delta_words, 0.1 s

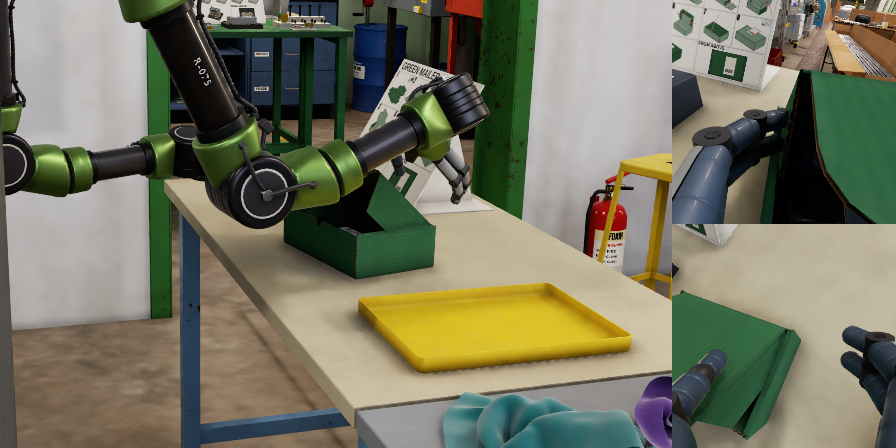R 167 418 1814, 18 76 62, 85 21 -49, 95, tips 0 -57 146, 12 55 146, -12 55 146. L -31 459 2009, 82 23 53, 55 -3 -83, 0, tips 0 10 143, 12 -3 145, -12 -6 143. Base. Camera 1384, 1 26 96, 100 -3 0

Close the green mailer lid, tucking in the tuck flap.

R right 10 down 14 away 43 tipaway 9 ccw 7 tipleft 11 open 1t500500500i500500500m500501500 L right 1 down 2 near 1 tipaway 0t500489495i500521488m500504498 B500500500
